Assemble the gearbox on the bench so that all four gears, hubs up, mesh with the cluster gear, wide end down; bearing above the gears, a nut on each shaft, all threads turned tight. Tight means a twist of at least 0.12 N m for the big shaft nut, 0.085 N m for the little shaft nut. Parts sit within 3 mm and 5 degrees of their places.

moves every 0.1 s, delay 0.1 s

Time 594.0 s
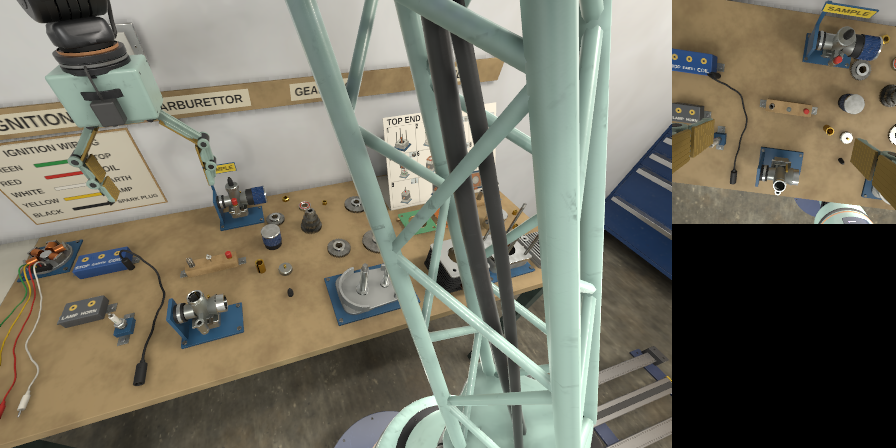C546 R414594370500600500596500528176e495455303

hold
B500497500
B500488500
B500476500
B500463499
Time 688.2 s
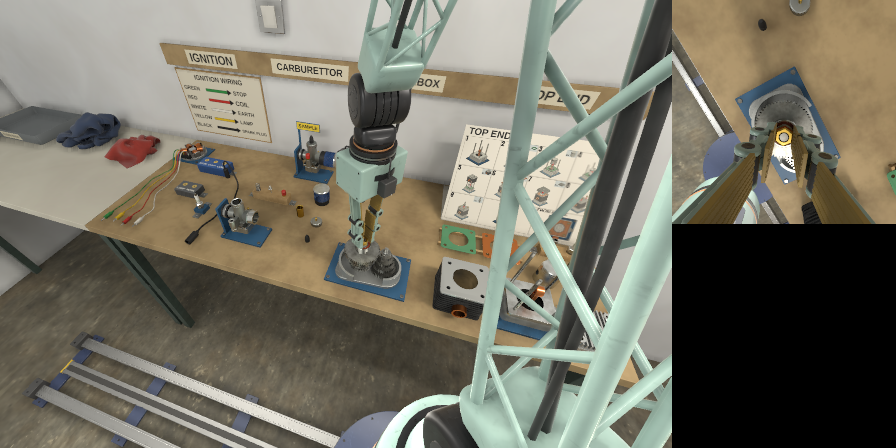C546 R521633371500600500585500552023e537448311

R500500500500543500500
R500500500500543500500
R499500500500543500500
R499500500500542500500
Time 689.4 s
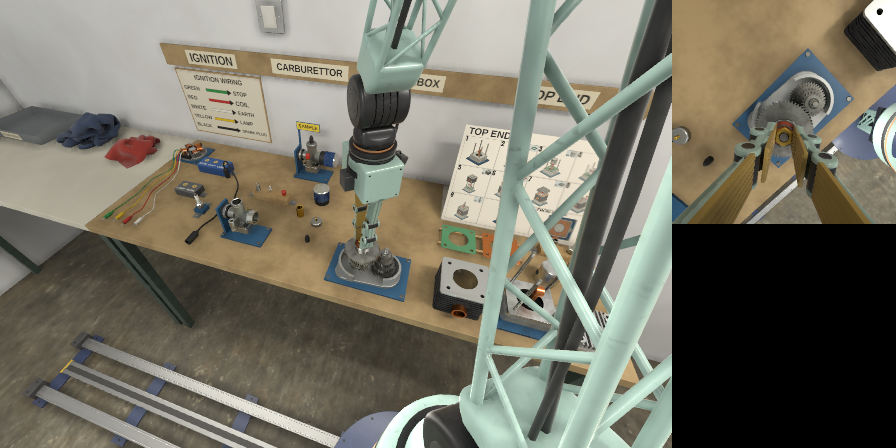C546 R522633371500600500526500403023e537448310

R499500500500543500500
R499500500500542500500
R499500500500542500500
R499500500500543500500
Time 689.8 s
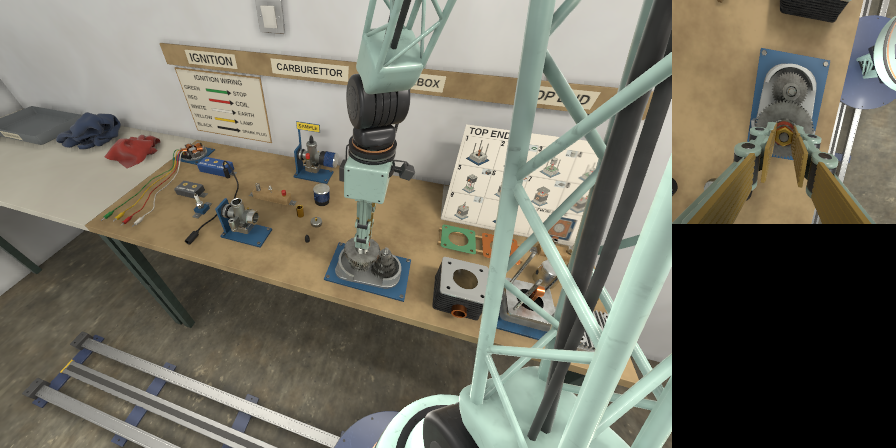C546 R522633371500600500465500406023e536448310

R499500500500543501500
R499500500500542501500
R499500500500537500500
R499500500500522500500
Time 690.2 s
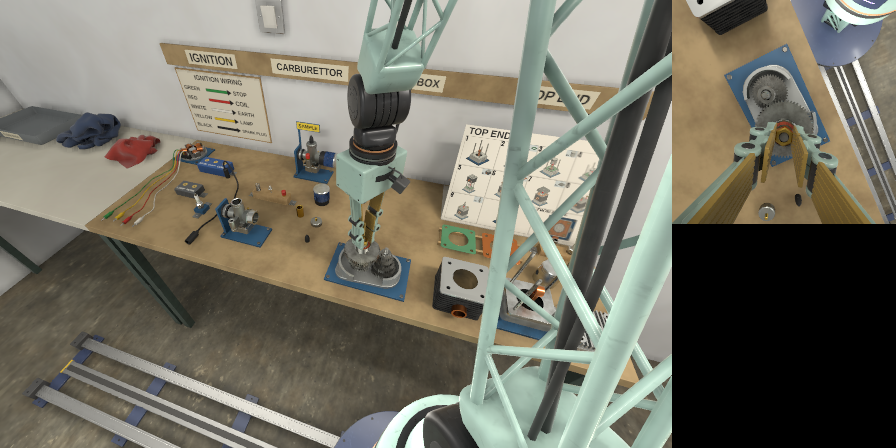C546 R522633371500600500418500443023e537448311

hold
R499500501500501500500
hold
hold
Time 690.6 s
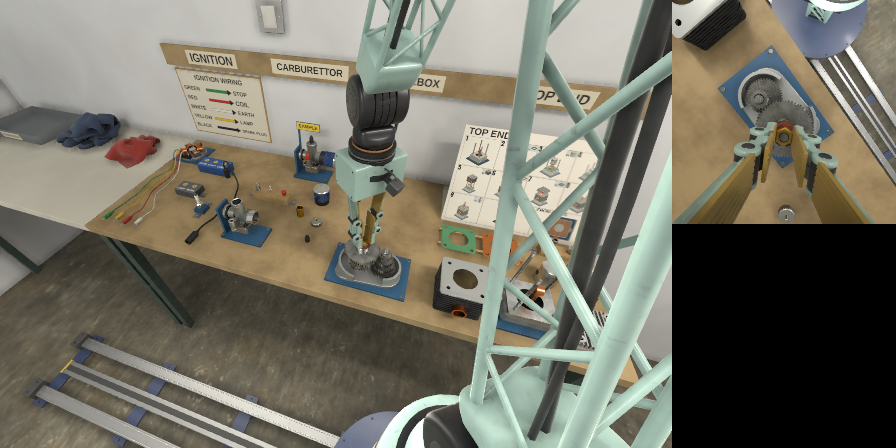C546 R522633371501600500411500455023e536448311

R499500500500500501512
hold
hold
hold
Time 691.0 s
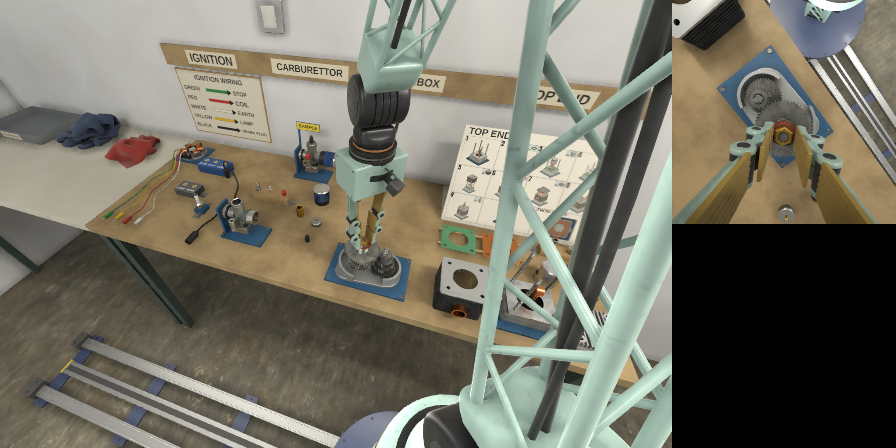C546 R521633371500600500411500455035e537448311

R501500500500494500500
R500500500500479500500
R500500500500465500500
R500500500500458500500
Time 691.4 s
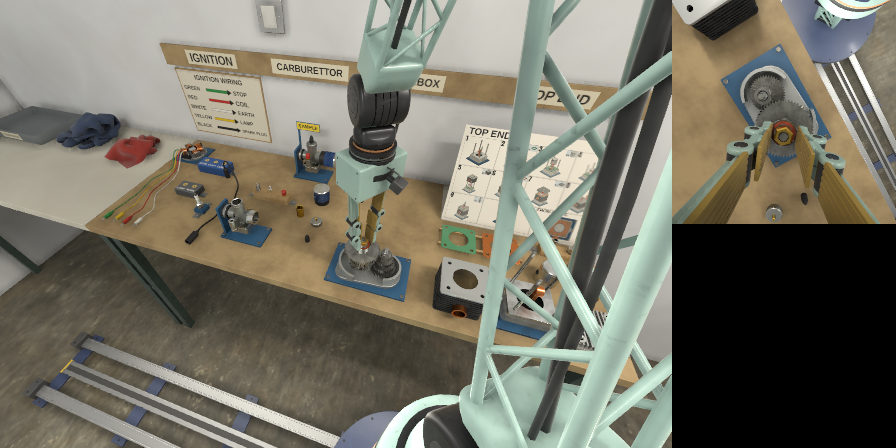C546 R521633371500600500421500439035e537448311

R500500500500457500500
R500500500500457500500
R500500500500457500500
R500500500500457500500
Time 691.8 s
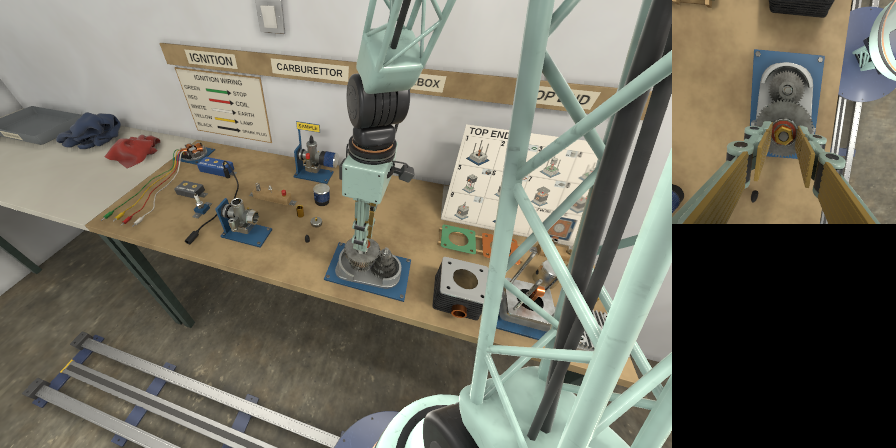C546 R521633371500600500472500404035e536448311

R500500500500457500500
R500500500500457500500
R500500500500458500500
R500500500500458500500
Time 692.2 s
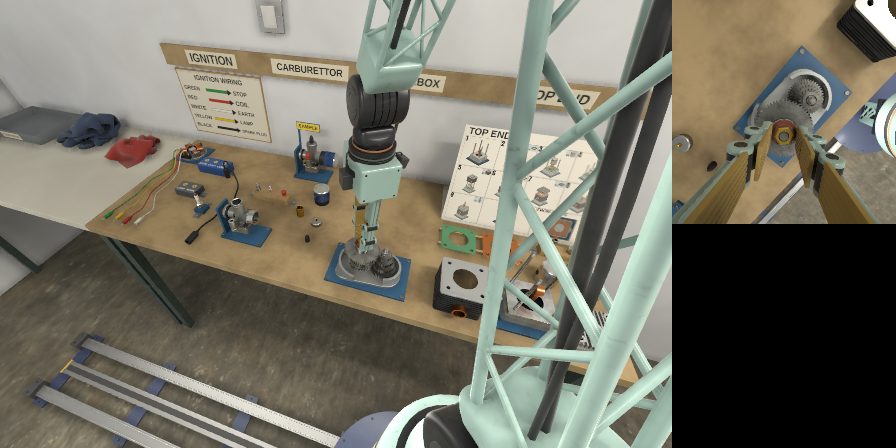C546 R521633371500600500533500406035e536448311

R500500500500457500500
R500500501500457500500
R500500501500457500500
R500500500500457500500
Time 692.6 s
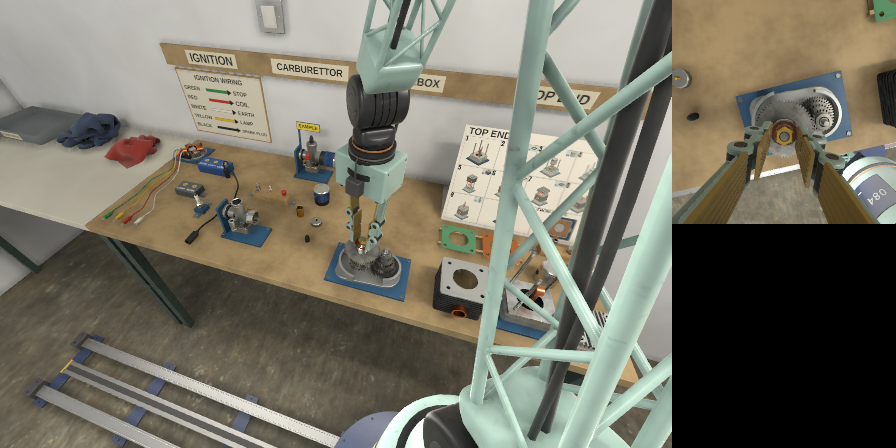C546 R521633371500600500582500442035e536448311

R500500500500458500500
R500500500500458500500
R500500500500457500500
R500500500500457500500
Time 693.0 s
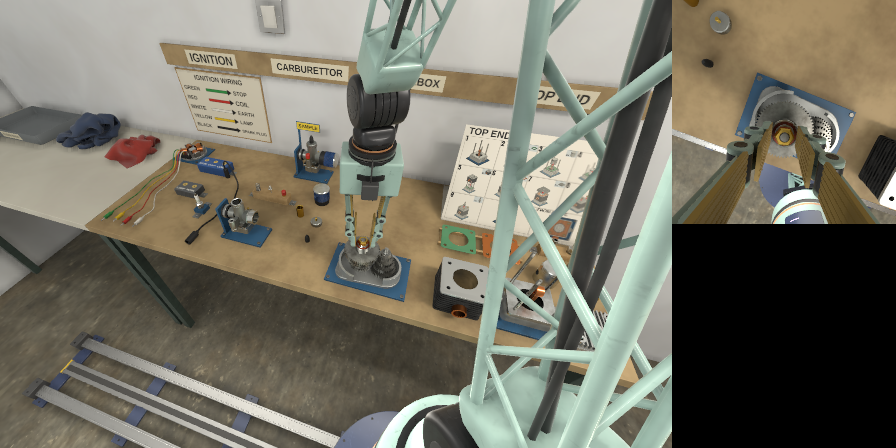C546 R521633371500600500600500500035e536448311

R500500500500457500500
R500500500500458500500
R500500500500458500500
R500500500500457500500
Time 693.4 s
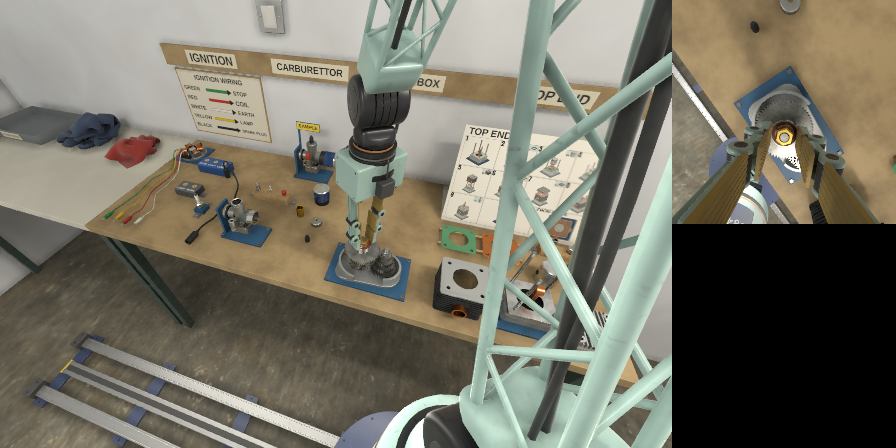C546 R521633371500600500581500558035e537448311

R500500500500457500500
R500500500500457500500
R500500500500458500500
R500500500500457500500
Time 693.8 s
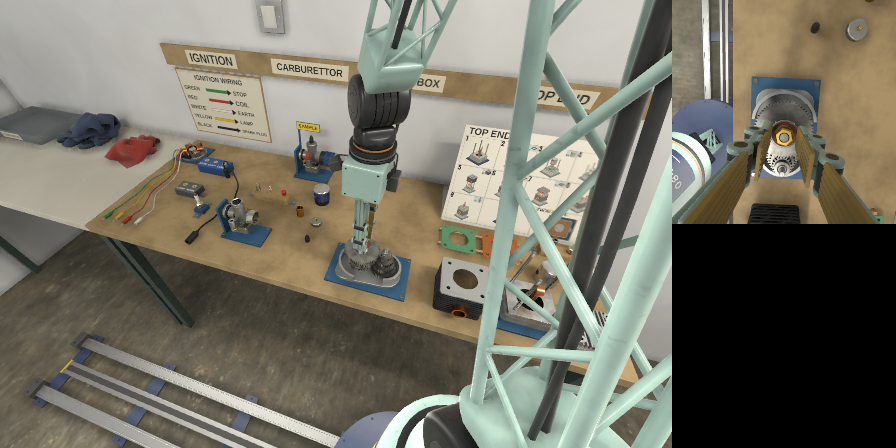C546 R521633371500600500532500595035e537448311

R500500500500457500500
R500500500500458500500
R500500500500458500500
R500500500500457500500
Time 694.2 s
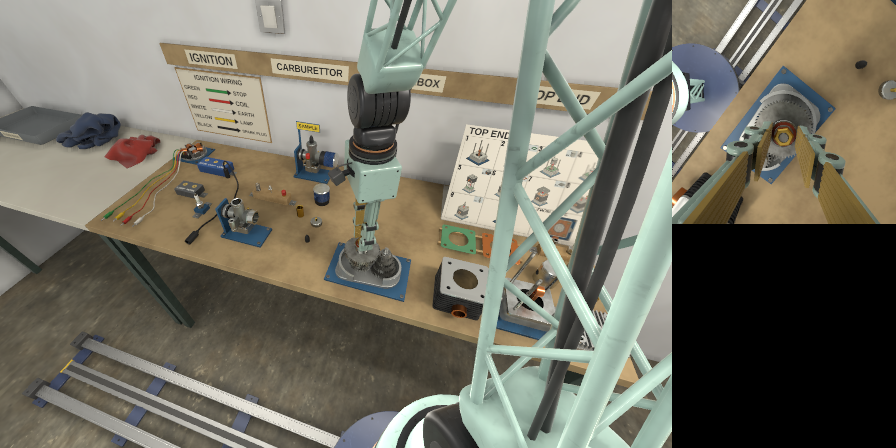C546 R521633371500600500471500596035e537448311

R500500500500457500500
R500500500500457500500
R500500500500465500500
R500500500500482500500
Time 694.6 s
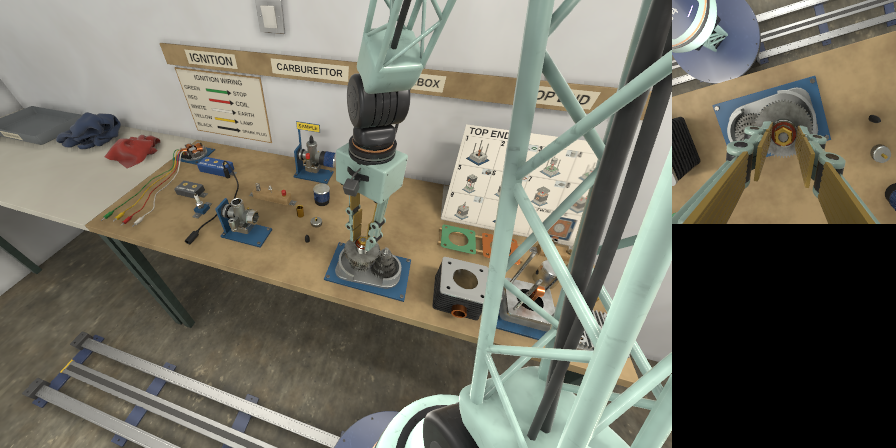C546 R521633371500600500421500562035e537448311

hold
R500500500500500500500
R500500500500500500465
hold
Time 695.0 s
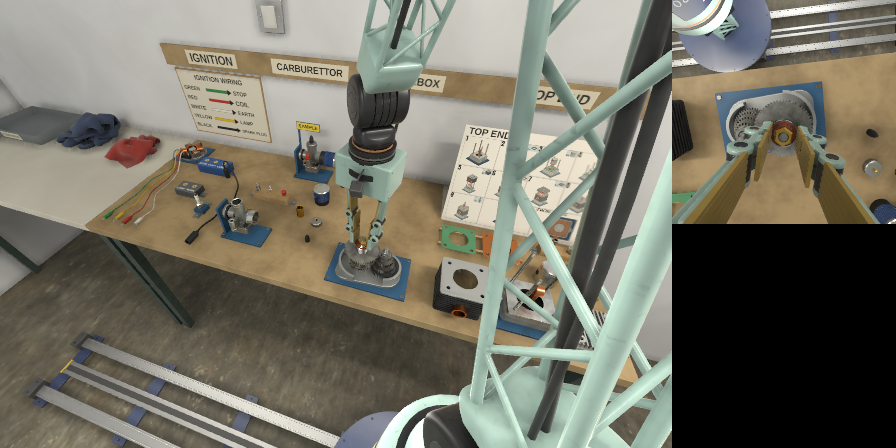C546 R521633371500600500416500554035e536448311

hold
hold
hold
hold
R500500500500508500500
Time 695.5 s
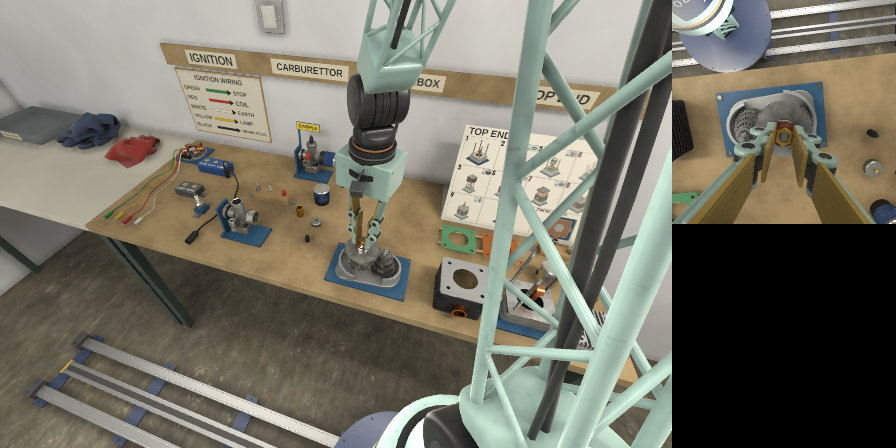C546 R521633371500600500416500554023e536448311

R500500500500524500500
R500500500500538500500
R500500500500542500500
R500500500500543500500
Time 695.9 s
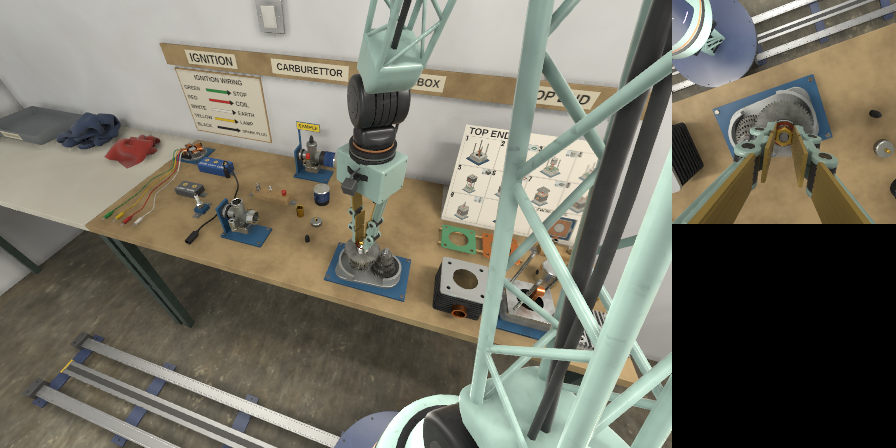C546 R521633371500600500435500576023e537448311

R500500500500543500500
R500500500500543500500
R500500500500542500500
R500500500500542500500
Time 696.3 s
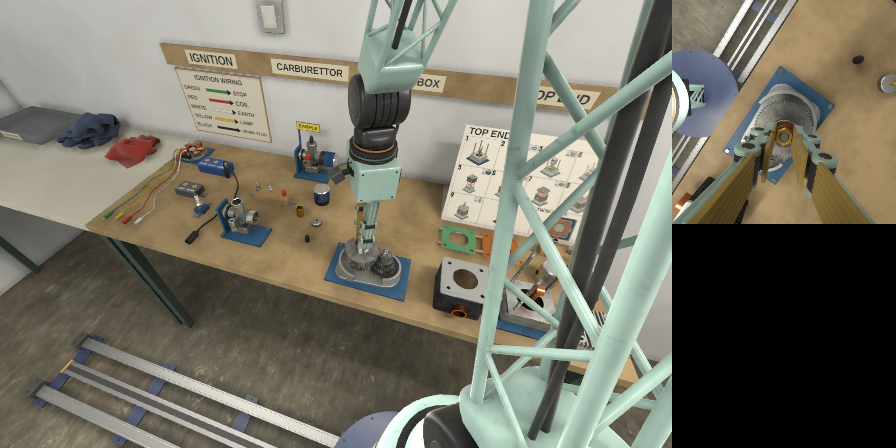C546 R521633371500600500492500600023e537448311

R500500500500543500500
R500500500500543500500
R500500500500543500500
R500500500500543500500
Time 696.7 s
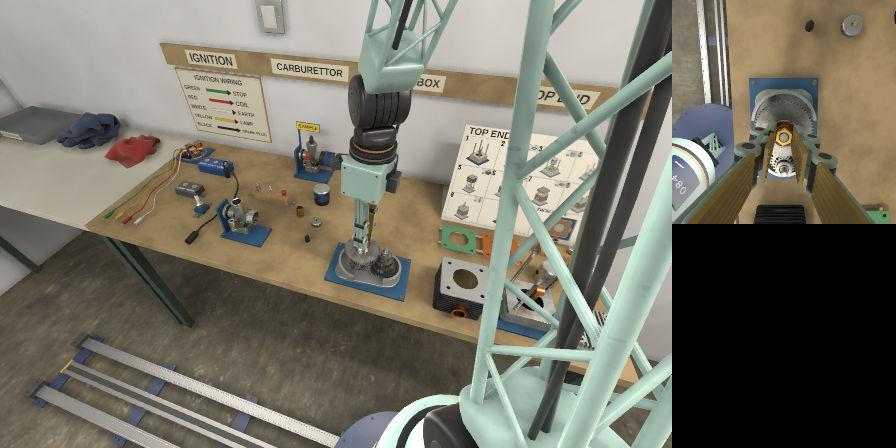C546 R521633371500600500551500586023e537448311

R500500500500543500500
R500500500500542500500
R500500500500543500500
R500500500500543500500
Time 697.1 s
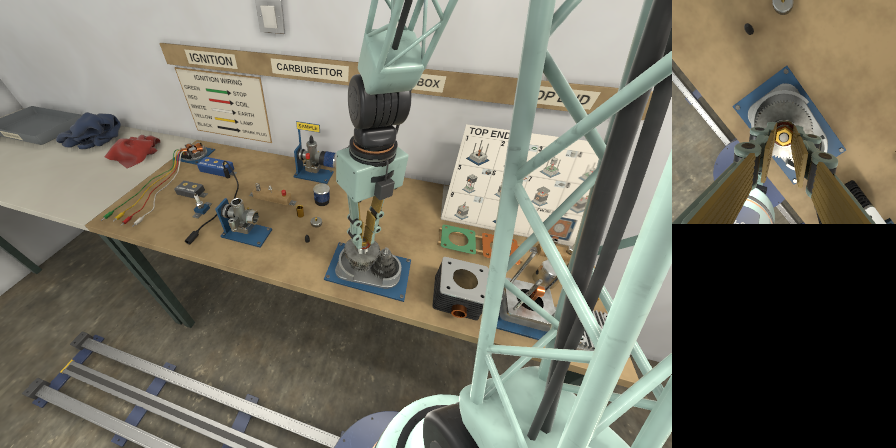C546 R522633371500600500592500540023e537448311

R500500500500543500500
R499500500500542500500
R499500500499543500500
R499500500500542500500
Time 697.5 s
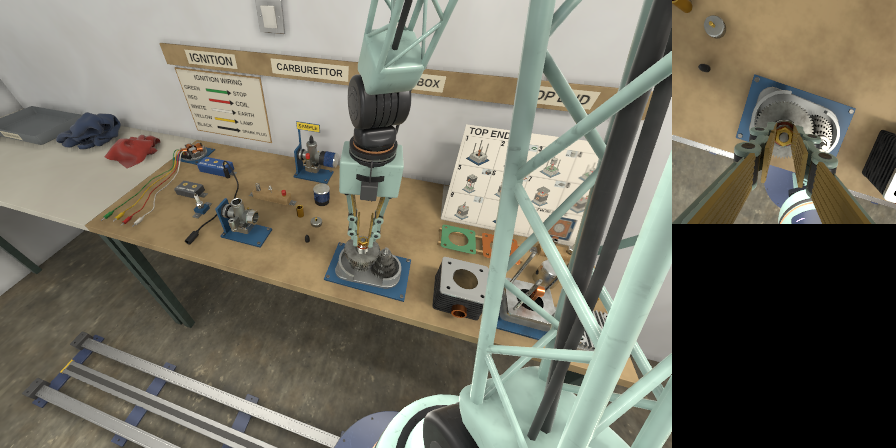C546 R522633371500600501598500479023e536448311

R499500500500543500500
R499500500500543500500
R499500500499543501500
R499500500500542501500
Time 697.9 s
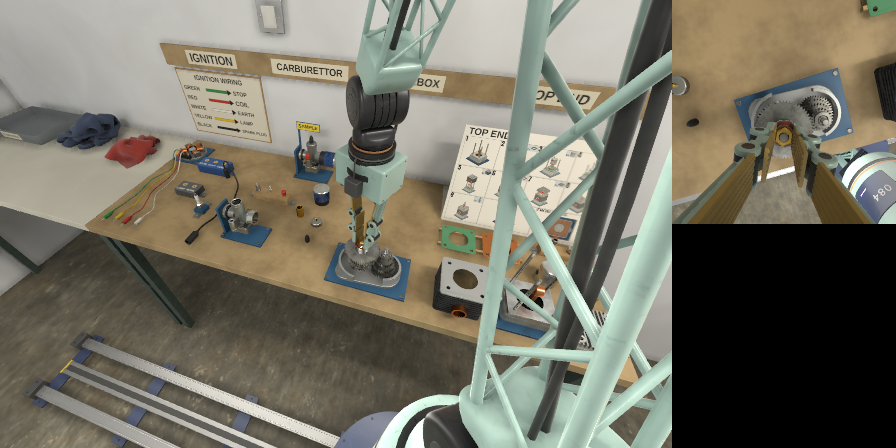C546 R522633371501600500567500426023e536448311

R499500500500542500500
R499500500500543500500
R499500500500543501500
R499500500500543501500
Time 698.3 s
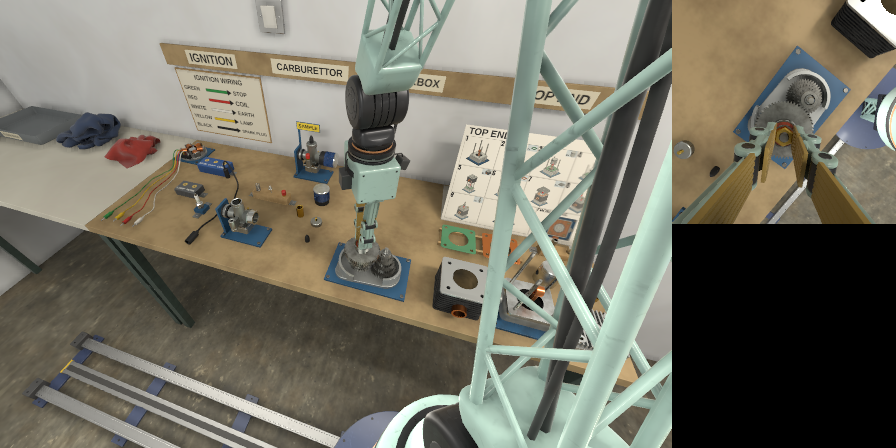C546 R522633371501600500512500401023e536448311

R499500500500543500500
R499500500500543500500
R499500500500543501500
R499500500500542500500
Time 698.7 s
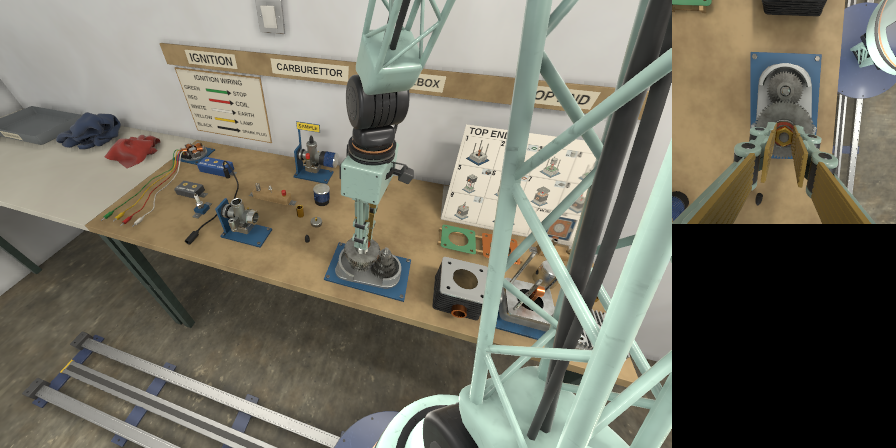C546 R522633371501600500452500412023e536448311

R499500500501542500500
R499500500500532500500
R499500500500516501500
hold
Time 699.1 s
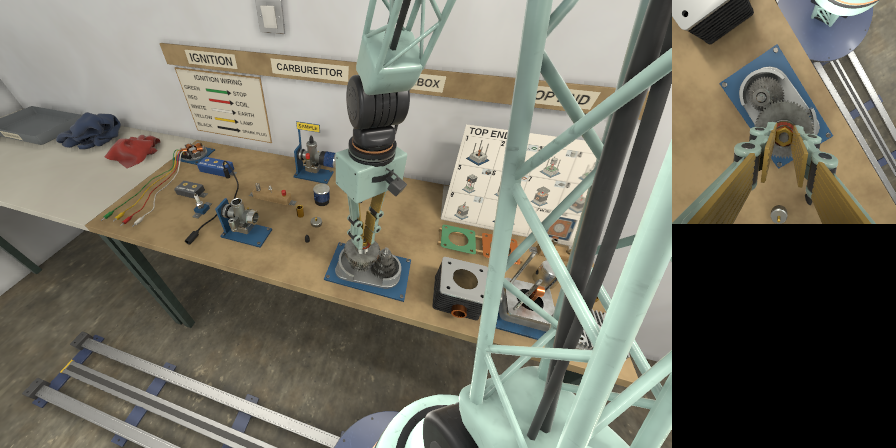C546 R521633371500600500413500451023e536448311

hold
R499500500500499500512
hold
hold
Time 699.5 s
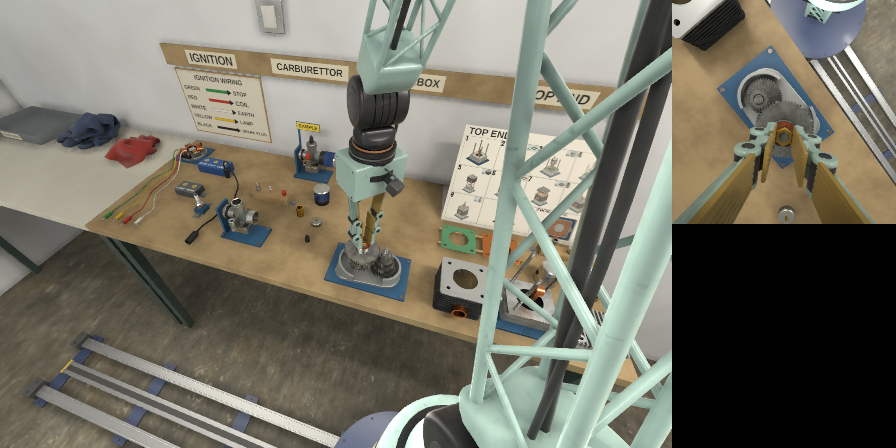C546 R522633371500600500411500455023e536448311

hold
hold
hold
R500499500500496500500
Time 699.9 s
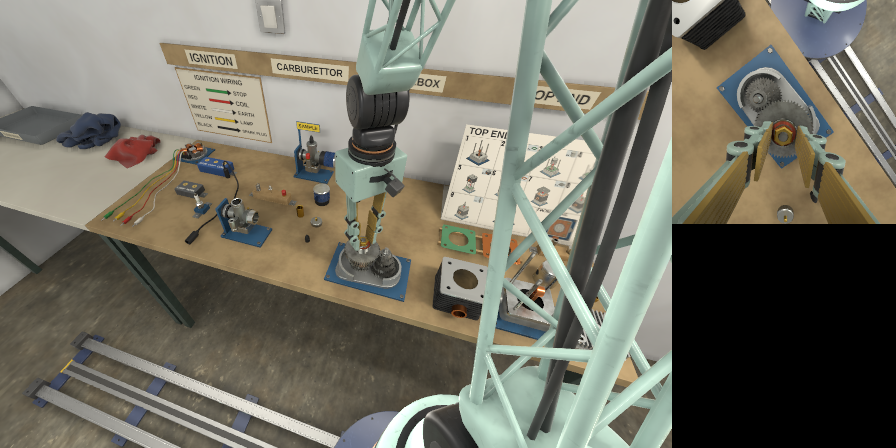C546 R521633371500600500411500454035e536448311

R500499500500481500500
R500500500500466500500
R500501500500458500500
R500500500500457500500
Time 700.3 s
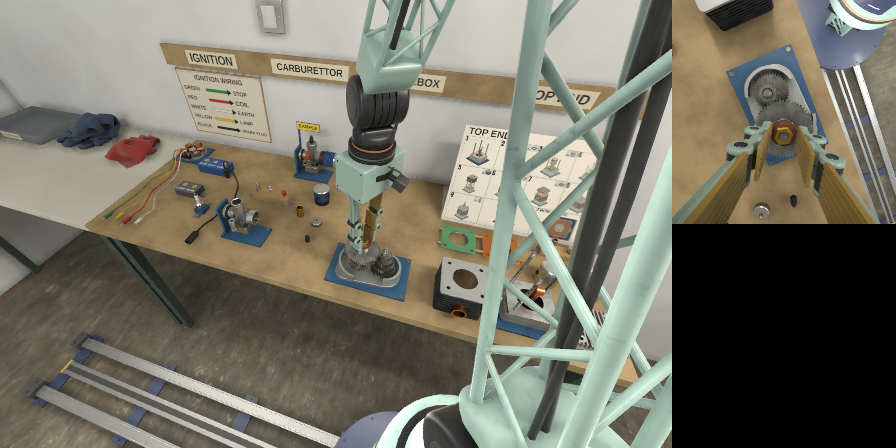C546 R521633371500600500431500428035e536448311

R500500500500457500500
R500500500500458500500
R500500501500458500500
R500500500500457500500
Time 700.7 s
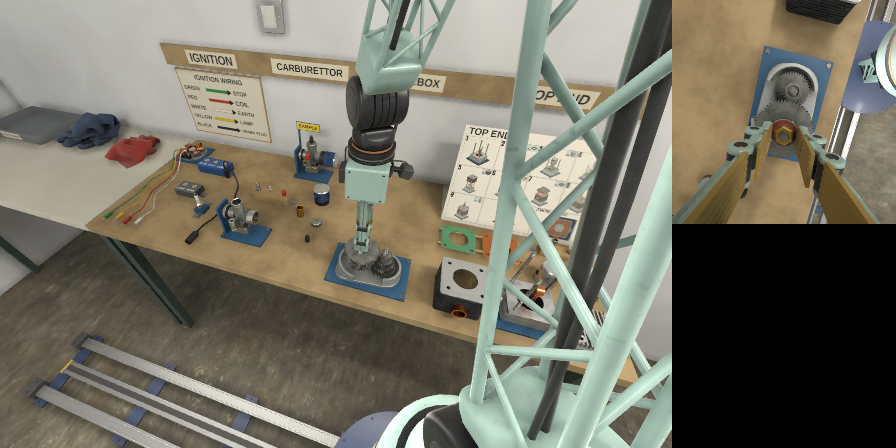C546 R521633371500600500485500401035e536448311

R500500500500457500500
R500500500500457500500
R501500500500457500500
R500500500500458500500
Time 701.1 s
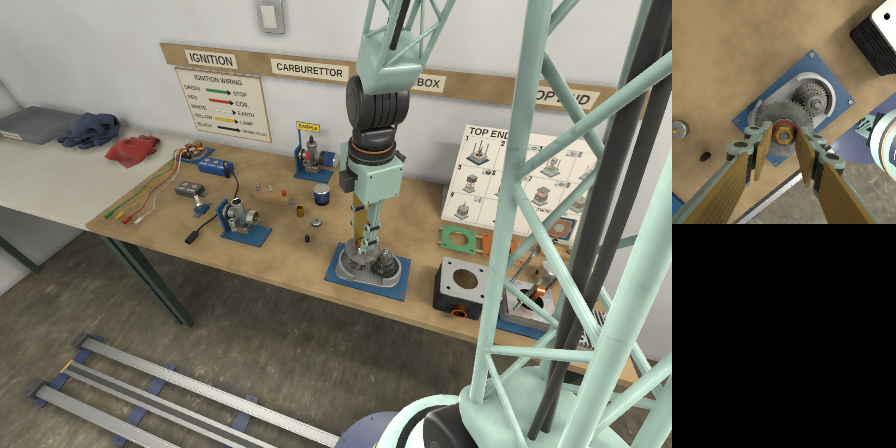C546 R521633371500600500546500411035e536448311

R500500500499458500500
R500500500499457500500
R500500501500457500500
R500500500500458500500
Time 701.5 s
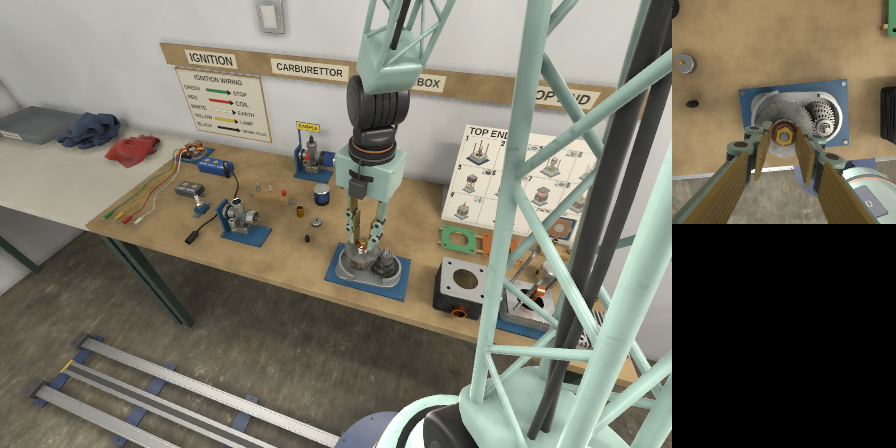C546 R521633371500600500589500454035e536448311

R500500500500457500500
R500500500500457500500
R500500500500457500500
R500500500500458500500
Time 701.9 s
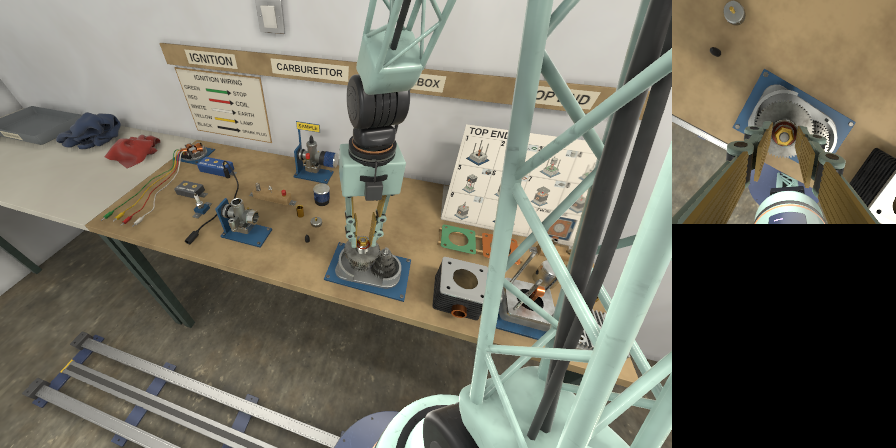C546 R521633371500600500599500514035e536448311

R500500500500458500500
R500500500500458500500
R500500500500457500500
R500500500500457500500
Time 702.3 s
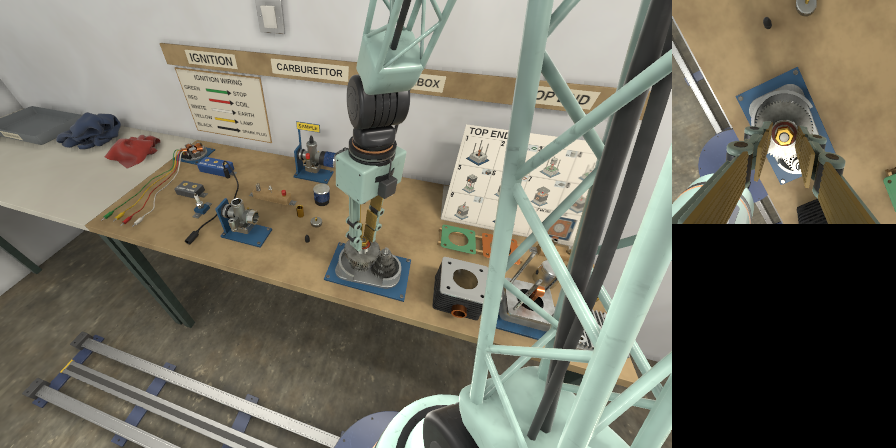C546 R521633371500600500573500569035e536448311

R500499500500457500500
R500500500500457500500
R500500500500457500500
R500500500500458500500
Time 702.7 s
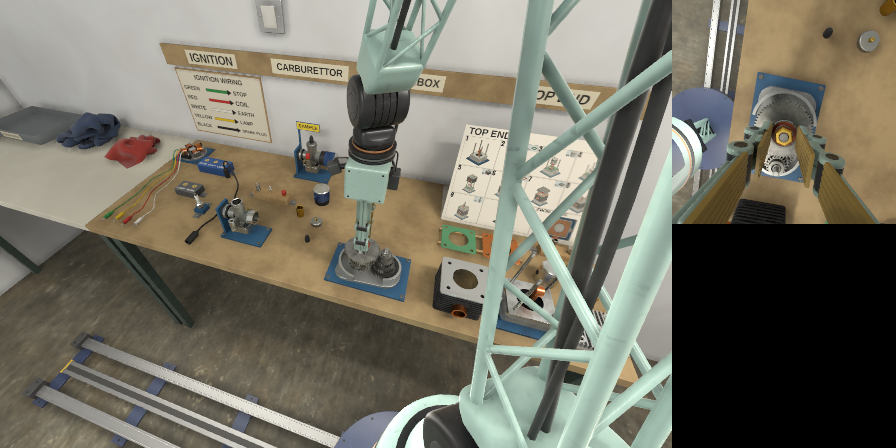C546 R521633371500600500519500598035e536448311

R500500500500458500500
R500500500500457500500
R500500500500457500500
R500500500500457500500
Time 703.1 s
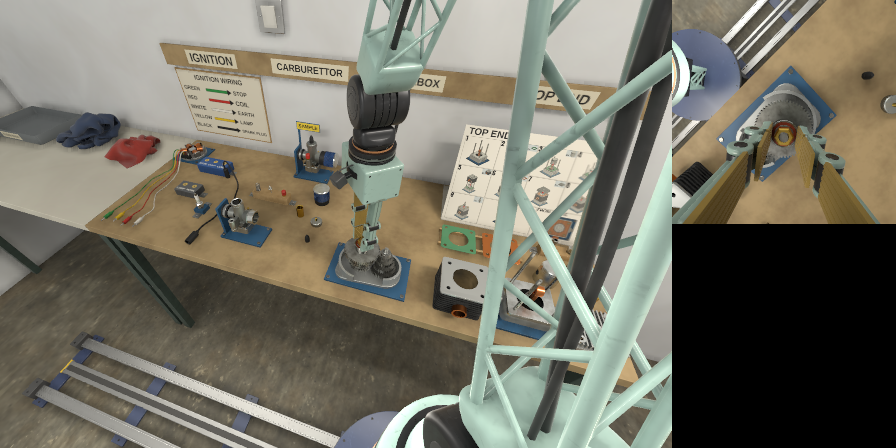C546 R521633371500600500458500591035e536448311

R500500500500457500500
R500500500500464500500
R500500500500480500500
hold
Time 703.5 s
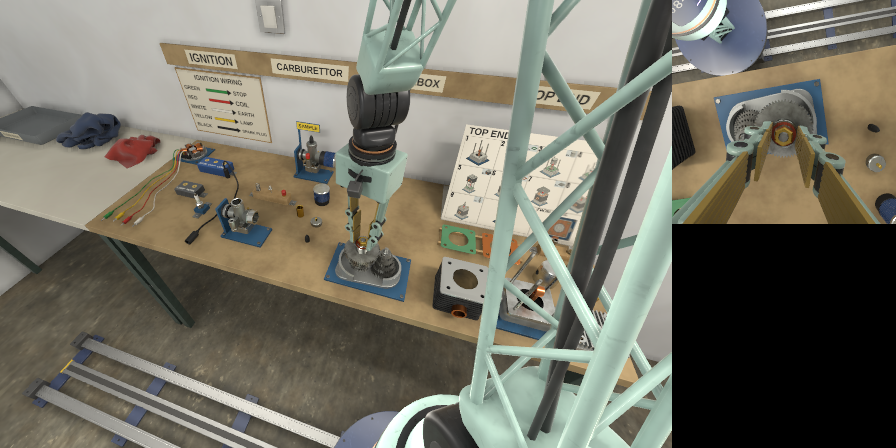C546 R521633371500600500417500555035e536448311

hold
R500500500500501500465
hold
hold
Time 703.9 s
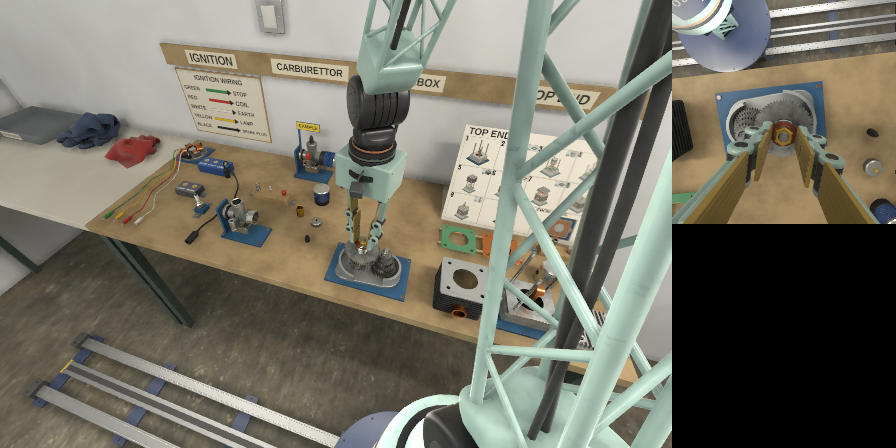C546 R521633371500600500416500554030e536448311

hold
hold
hold
R500500500500506500500
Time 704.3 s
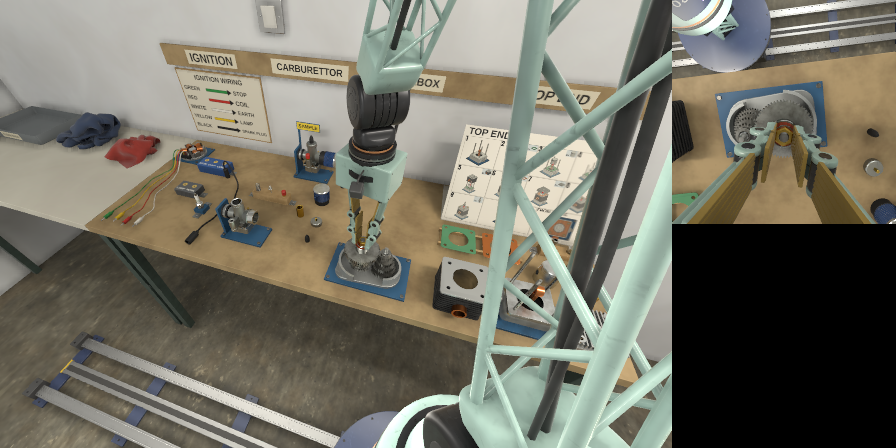C546 R521633371500600500416500554023e536448311

R500500500500522500500
R500500500500535500500
R500500500500541500500
R500500500500542500500
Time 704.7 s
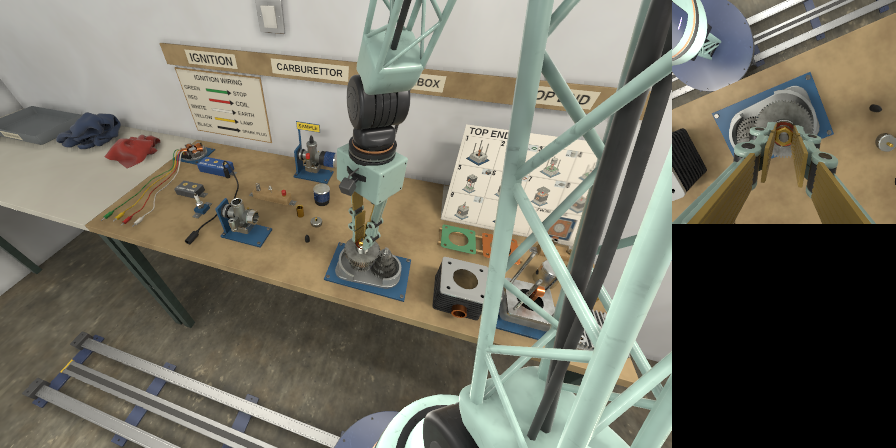C546 R521633371500600500440500580023e536448311

R500500500500542500500
R500500500500542500500
R500500500500542500500
R500500500500542500500
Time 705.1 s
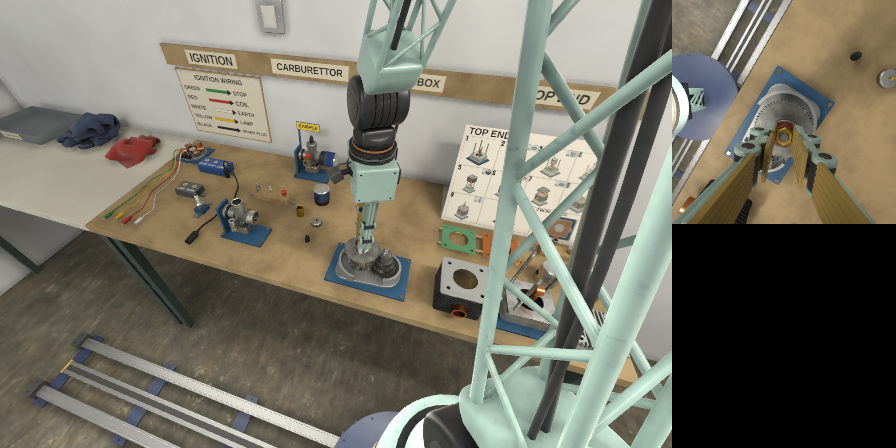C546 R521633371500600500496500600023e536448311

R500500500500542500500
R500500500500542500500
R500500500500542500500
R500500500500542500500
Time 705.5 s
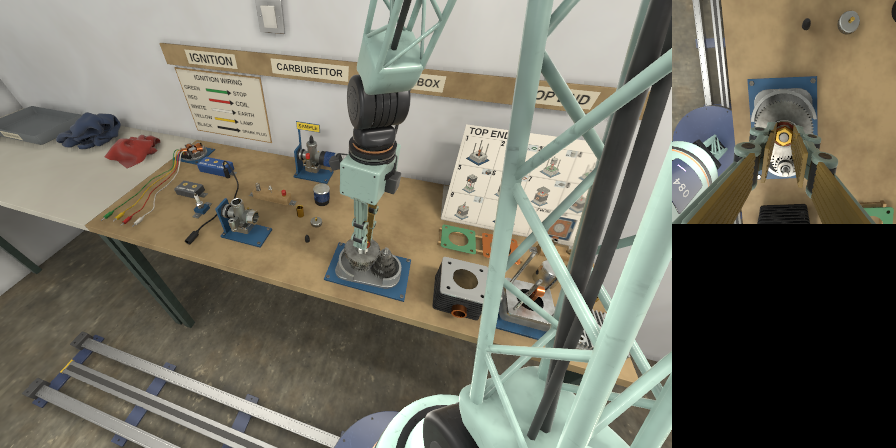C546 R521633371500600500554500584023e536448311

R500500500500541500500
R500500500500542500500
R500500500500542500500
R500500500500542500500
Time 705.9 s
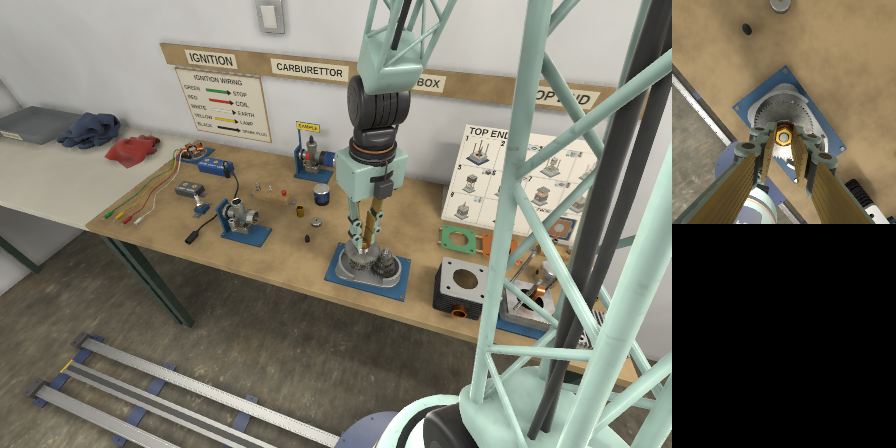C546 R522633371500600500593500538023e536448311

R500500500500542500500
R500500500500542500500
R499500500500542500500
R499500500500542500500
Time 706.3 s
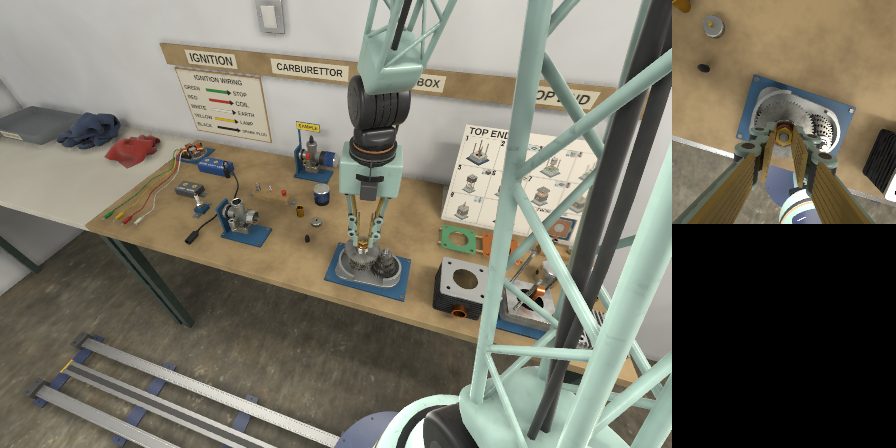C546 R522633371500600500598500478023e537448311

R499500500500542500500
R499500500500542500500
R499500500500542500500
R499500500500542500500
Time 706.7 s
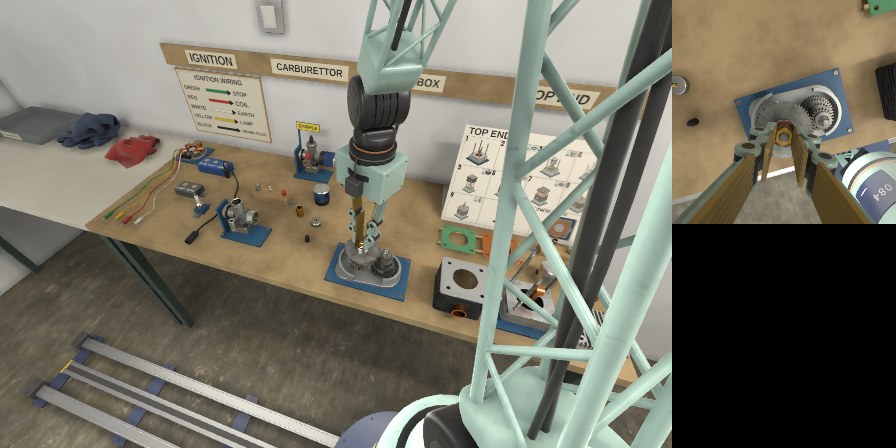C546 R522633371500600500568500426023e536448311

R499500500500542500500
R499500500500542500500
R499500500500542500500
R499500500500542500500
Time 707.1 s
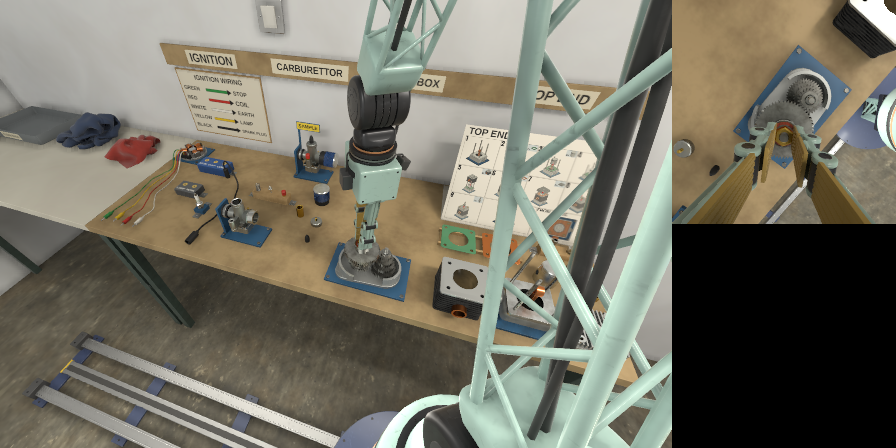C546 R522633371500600500513500401023e536448311

R499500500500542500500
R499500500500542500500
R499500500500541500500
R499500500500536500500
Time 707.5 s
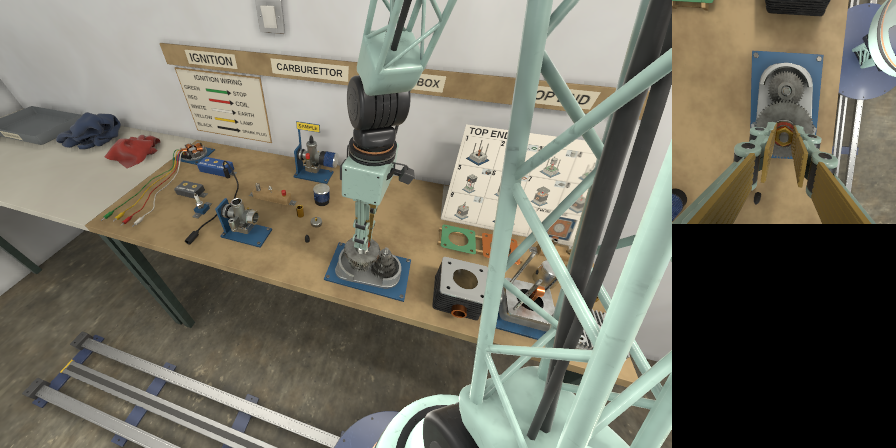C546 R522634371500600500454500411023e536448311

R499500500500531500500
R499500500500529500500
R499500500500527500500
R499500500500517500500
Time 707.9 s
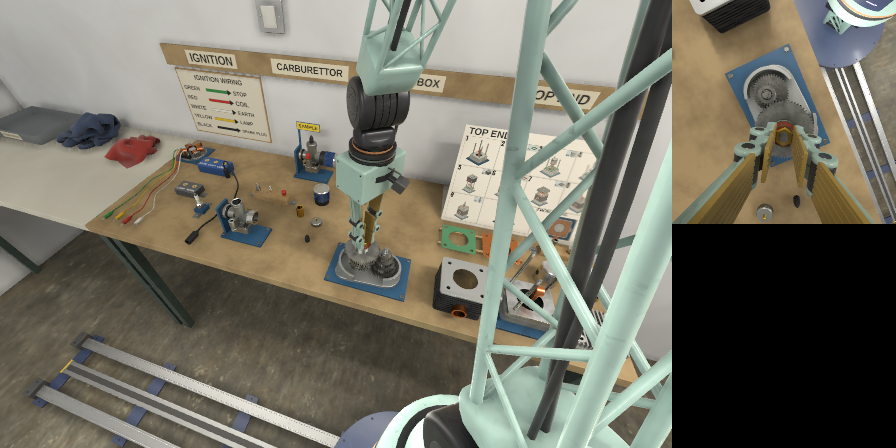C546 R522634371500600500420500439023e536448311

hold
hold
R500500500500501501510
hold
